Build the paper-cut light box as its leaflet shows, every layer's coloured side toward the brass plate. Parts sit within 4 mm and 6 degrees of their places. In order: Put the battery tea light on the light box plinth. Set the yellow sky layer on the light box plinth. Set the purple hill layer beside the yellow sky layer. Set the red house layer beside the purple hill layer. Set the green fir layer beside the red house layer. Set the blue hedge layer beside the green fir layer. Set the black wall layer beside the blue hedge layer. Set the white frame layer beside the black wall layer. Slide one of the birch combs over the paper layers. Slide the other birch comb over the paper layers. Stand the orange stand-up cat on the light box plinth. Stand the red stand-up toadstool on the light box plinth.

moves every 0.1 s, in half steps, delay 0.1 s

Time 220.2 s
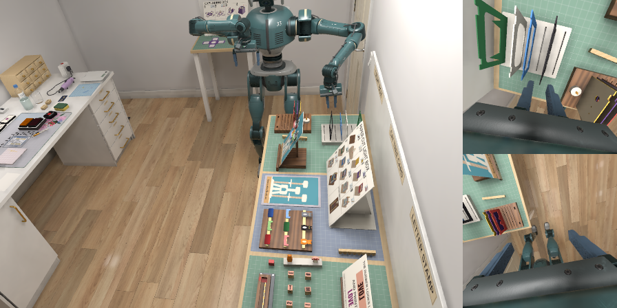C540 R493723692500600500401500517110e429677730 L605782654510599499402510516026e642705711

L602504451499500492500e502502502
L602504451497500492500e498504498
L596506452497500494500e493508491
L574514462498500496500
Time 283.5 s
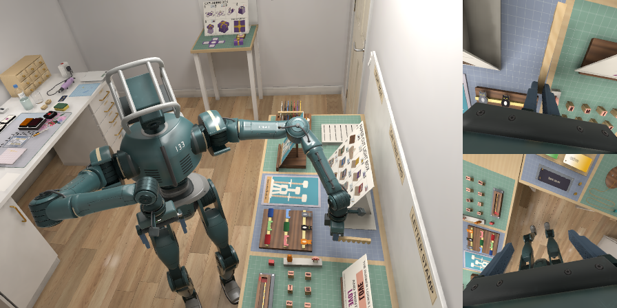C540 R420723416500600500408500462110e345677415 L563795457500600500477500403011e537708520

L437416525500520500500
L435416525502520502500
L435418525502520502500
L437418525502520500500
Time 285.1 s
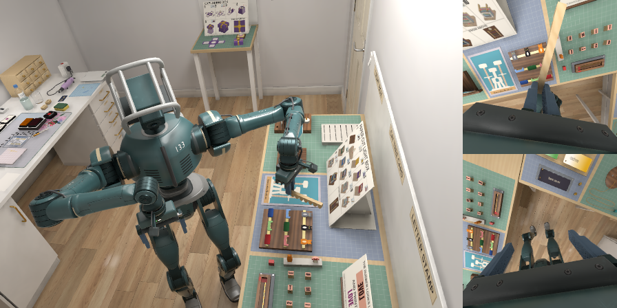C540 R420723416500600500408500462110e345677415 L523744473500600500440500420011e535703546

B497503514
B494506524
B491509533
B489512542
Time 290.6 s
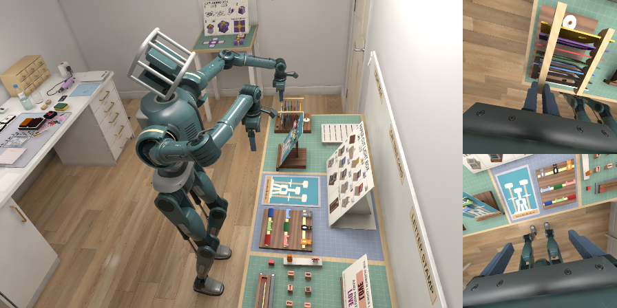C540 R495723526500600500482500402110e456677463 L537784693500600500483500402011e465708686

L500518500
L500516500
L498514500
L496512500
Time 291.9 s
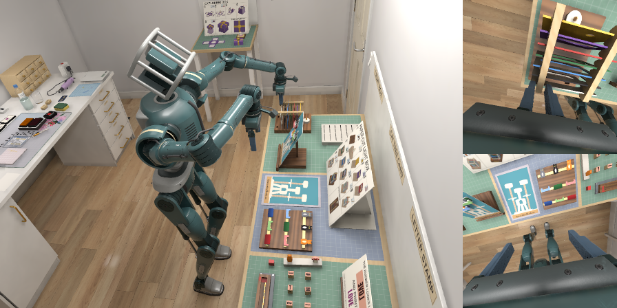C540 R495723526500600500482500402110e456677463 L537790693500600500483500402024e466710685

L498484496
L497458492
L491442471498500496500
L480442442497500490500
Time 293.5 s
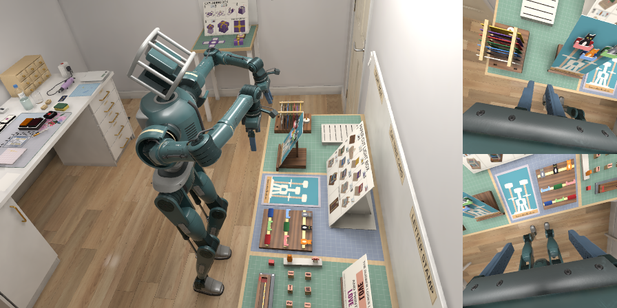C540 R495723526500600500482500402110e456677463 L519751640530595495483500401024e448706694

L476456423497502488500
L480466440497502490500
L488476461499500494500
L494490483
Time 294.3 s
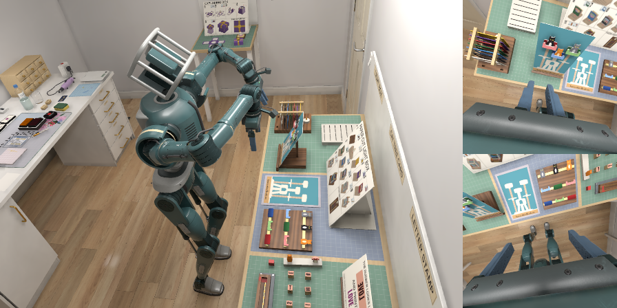C540 R495723526500600500482500402110e456677463 L512740622539592493483500402024e456700691

R500522500e500522500 L500522500e498522500
R500536500e500536500 L500536500e500536500
R500546500e500544498 L502546500e500544500
R500556500e502550498 L500556500e498548502
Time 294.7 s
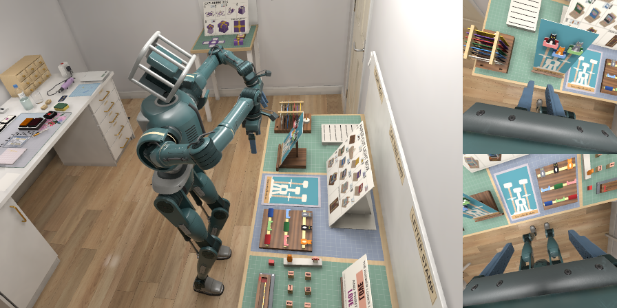C540 R495727526500600500482500402110e456681463 L512745622539592493483500402024e456704691

R500554500e502548498 L500554500e498548502
R500542500e500542500 L500542500e500542500
R500538500e500540500 L500538500e500540500
R500538500e500540500 L500540500e500540500
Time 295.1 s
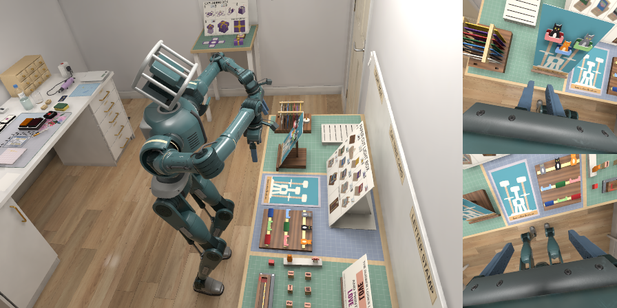C540 R495738526500600500482500402110e457691463 L513756622539592493483500402024e455714691

R500542500e500540500 L500540500e498542500
R502540500e500540500 L500540500e498542500
R500538500e500540500 L500540500e498540500
R500536500e500540500 L500538500e500540500
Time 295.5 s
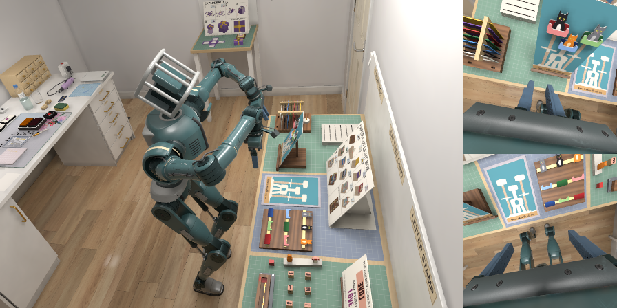C540 R495747526500600500482500402110e457700463 L513765622539592493483500402024e455723691

R500528500e498534502 L500528500e500538500
R500514500e498520502 Le500522500
hold
L500500500
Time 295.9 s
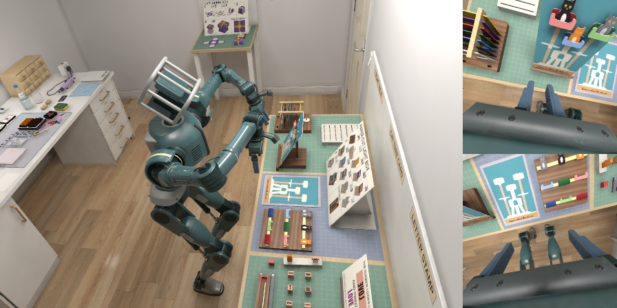C540 R495753526500600500482500402110e456707463 L513770622539592493483500402024e455730691

hold
hold
R505512476500512502460
R511524453502522504460
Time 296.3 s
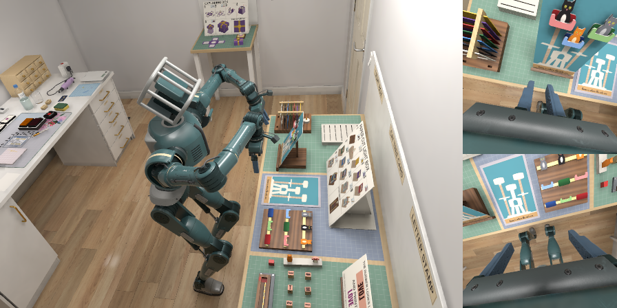C540 R495753526500600500482500402110e456707463 L513770622539592493483500402024e456730691

R515534437503530506460
R517538431503534508460
R518538429503536508460
R518538429503536508460
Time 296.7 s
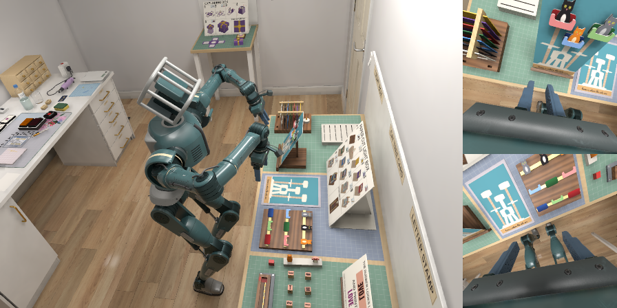C540 R498759514495600503462501407082e453712456 L513770622539592493483500402024e456730691

R518538429503538506500e475520469
R518538429503536506500e477518473
R518536429503536506500
R518538429505536507500
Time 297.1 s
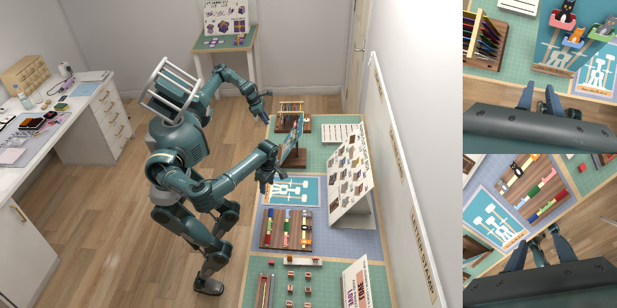C540 R502767499491599507438500421046e448717449 L513770622539592493483500402024e456730691

R518538429506536505500
R518538429506536505500
R519538432506536505500
R519538432506536505500
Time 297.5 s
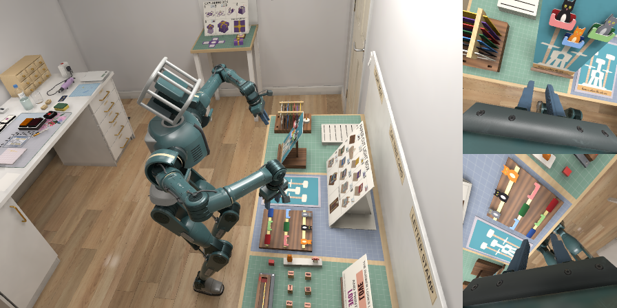C540 R505775484489598514420500441042e444723445 L513770622539592493483500402024e456730691

R519536432506536503500
R519536432508536501500
R520538430508536501500e495514493
R520538430508536503500
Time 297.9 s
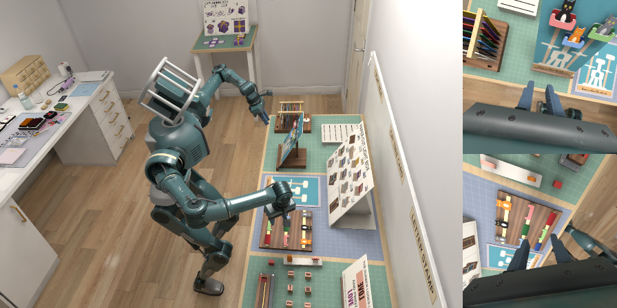C540 R510783469492597522407500464042e441728442 L513770622539592493483500402024e456730691

R519536432508536501500
R521536432506536501500
R521536432506534501500
R521538436506532499500
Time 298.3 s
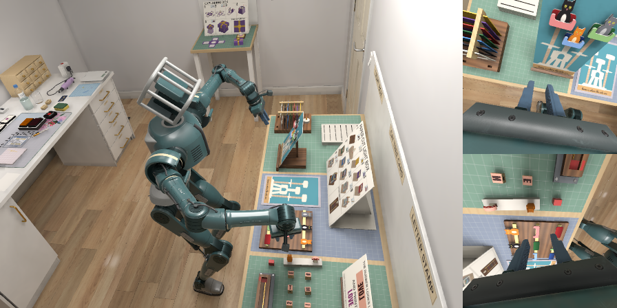C540 R514791454497595530400500491042e441732442 L513770622539592493483500402024e456730691

R515540453506526499500
R511538475504516500500
R507524493500508500500
hold
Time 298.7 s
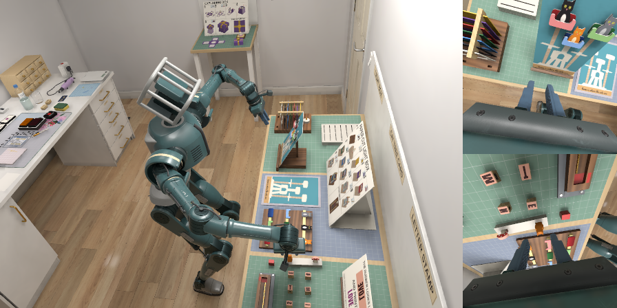C540 R517800444503594534400500510042e444737443 L513770622539592493483500402024e456730691

hold
hold
R500500500
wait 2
R499520506
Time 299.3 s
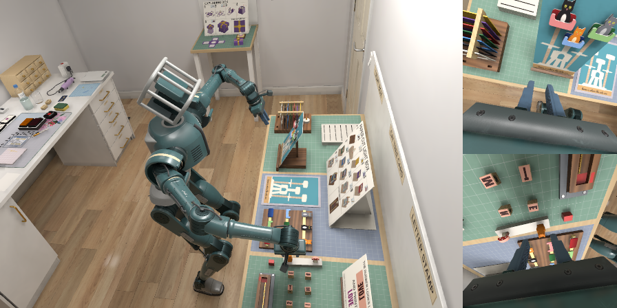C540 R518801444504594533401500511042e444737443 L513770622539592493483500402024e456730691

R499538512502500500500
R498546516
R498544516
R499536512
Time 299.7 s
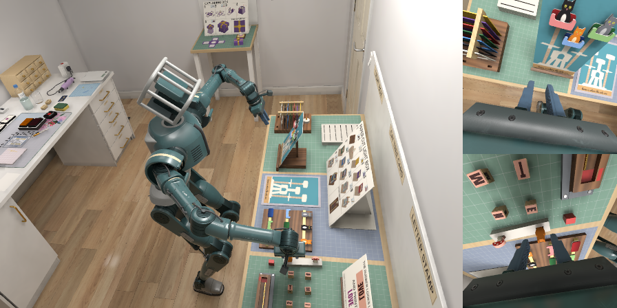C540 R518807446503594534401500511042e444740443 L513770622539592493483500402024e456730691

R499528508
R499516506
hold
hold
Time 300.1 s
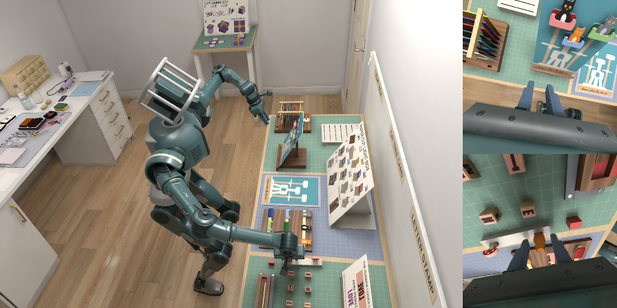C540 R517813448503594534401500511042e444743443 L513770622539592493483500402024e456730691

R500498500500500500460
R500498500500500500460
R500500498500500500460
hold
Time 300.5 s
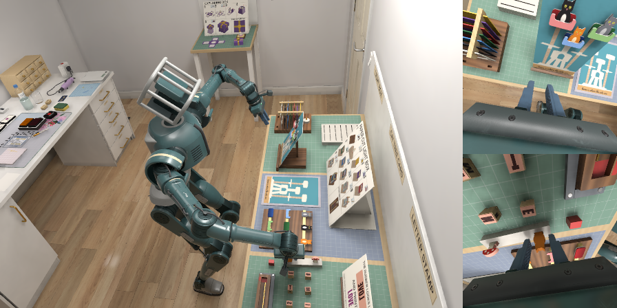C540 R517813448504594534401500511031e444743443 L513770622539592493483500402024e456730691

R500500500
hold
hold
hold
R500484500
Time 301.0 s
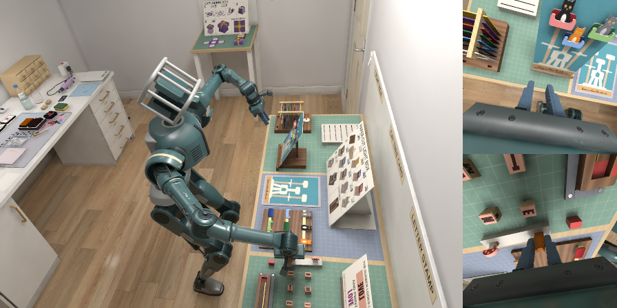C540 R517813448504594534401500511021e444743443 L513770622539592493483500402024e456730691

R500468502
R493454509500506498500
R486450519500514498500
R477444528502524498500e451466473
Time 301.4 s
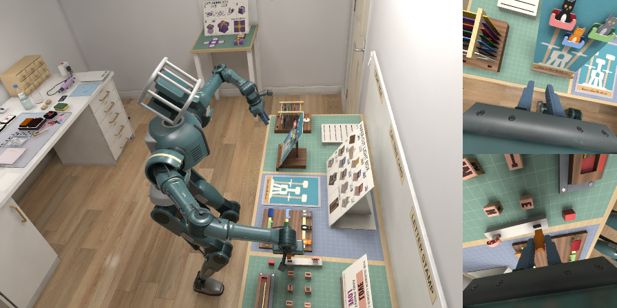C540 R516806450505594534401501514021e442740442 L513770622539592493483500402024e456730691

R470442539502532498500
R465442543502536496500
R463442542502536496500
R465440543504534496500
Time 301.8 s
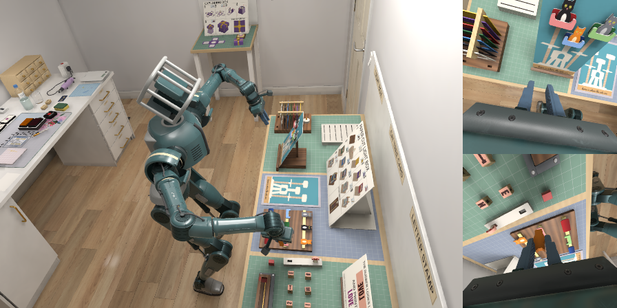C540 R510793458515593532407503537021e429733436 L512771622539592493483500402024e456729691

R465440545502534496500
R465442545502536496500
R465440543502536496500
R465440543500536496500
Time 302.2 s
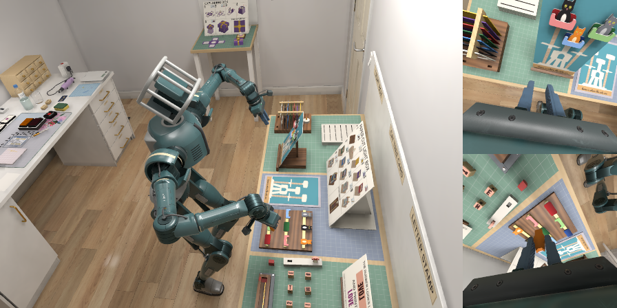C540 R502780467527592528420505560021e417731432 L513770622539592493483500402024e455729691

R465440543500536496500
R463440542500536496500
R464442540500534496500
R464442540500534496500
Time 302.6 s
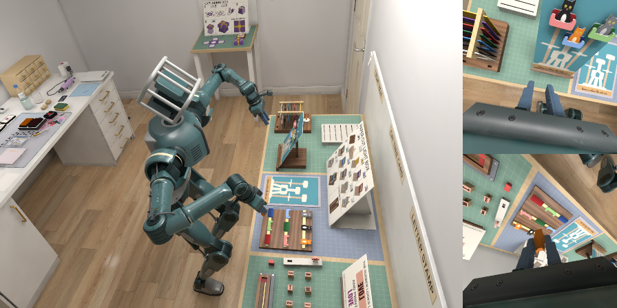C540 R494767476536591519439508579021e409730431 L513770622539592493483500402024e455729691

R464440540500536496500
R464440540500536498500e505468507
R463440542498536498500
R464440540498536498500
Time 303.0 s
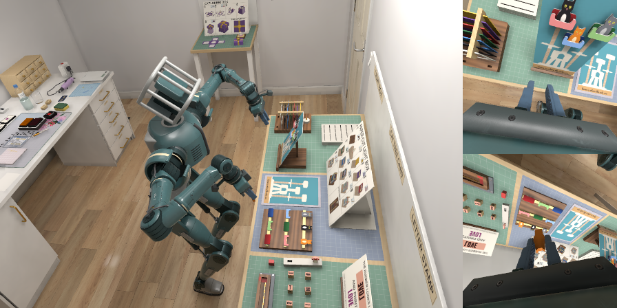C540 R486755485542590508462510592021e408726432 L513771622539592493483500402024e456730691

R464444538498534498500
R470454533500528498500
R477466524500520498500
R489482513500512500500
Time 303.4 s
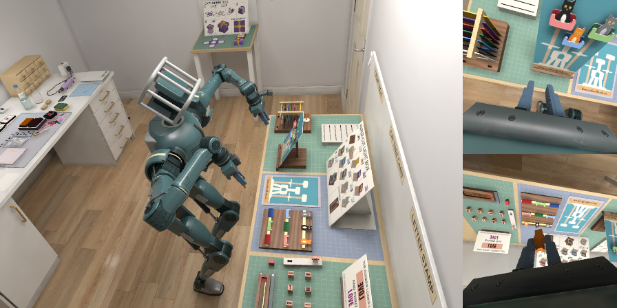C540 R479744492545589497484512598021e413717435 L513770622539592493483500402024e456730691

R498494504500504500500
hold
hold
hold
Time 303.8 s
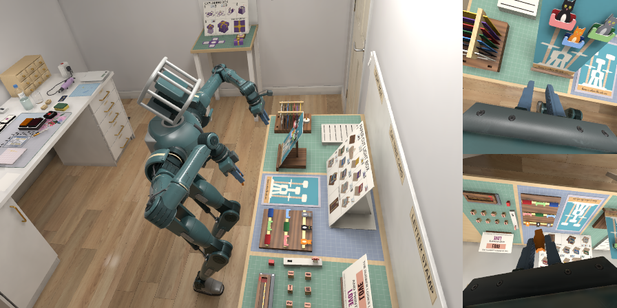C540 R478742493545589495487512598021e414714435 L513770622539592493483500402024e456730691

B501502505
B504505514
R500500502 B507508524
B509511534
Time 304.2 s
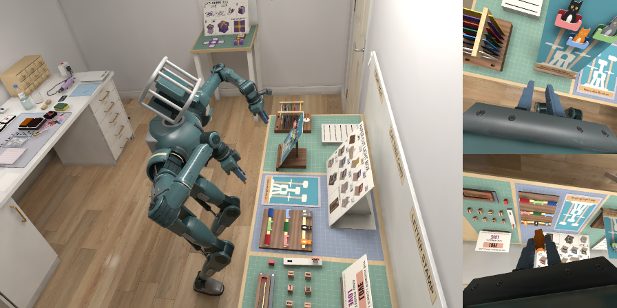C540 R481742496545589497484512598021e417714436 L512770626539592494485500401024e454730692

B511514544
B514518552
B516521559
B517523566
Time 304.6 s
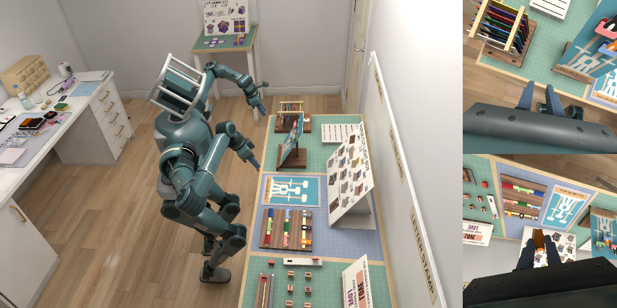C540 R497742514545589503471512595021e439714445 L509770646540592500499500400024e444730703

B518524572
B519526576
B519527579
B520528581
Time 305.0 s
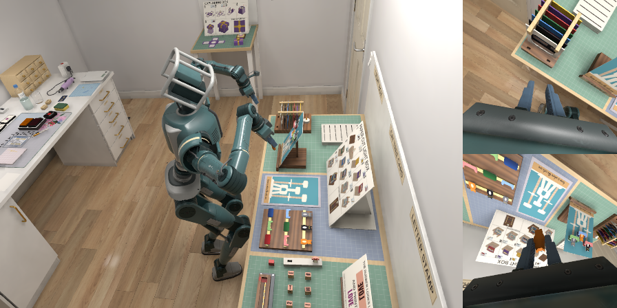C540 R515742545543589513451512586021e473714465 L499770677539592508521500402024e423730718

B520528582
B520528580
B520527579
B519526575
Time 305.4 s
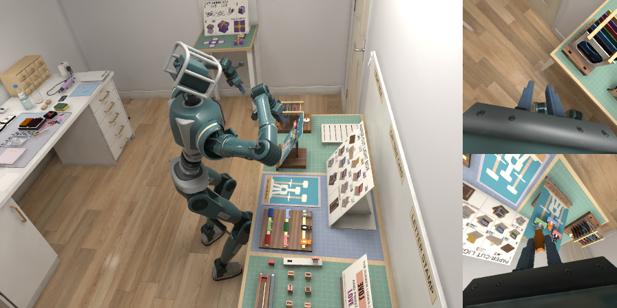C540 R527742585539589523432512572021e506714496 L480770709536592517544500410024e396730730

B517524570
B516522564
B515519557
B513516550
